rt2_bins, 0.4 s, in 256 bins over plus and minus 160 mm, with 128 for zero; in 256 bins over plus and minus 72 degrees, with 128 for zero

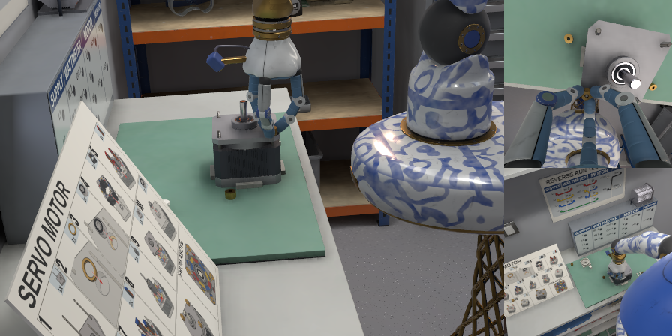R 363 42 113, 3 -1 -100, -37 -93 -1, 11, tips 0 -16 147, 11 6 147, -9 8 145. Base. Camera 451 1180 583, -4 -90 -43, -100 7 -5

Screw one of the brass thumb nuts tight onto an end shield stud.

0 128 128 128 128 128 133 230 127 109 136 148 138 142 118 147 138 128 128 128
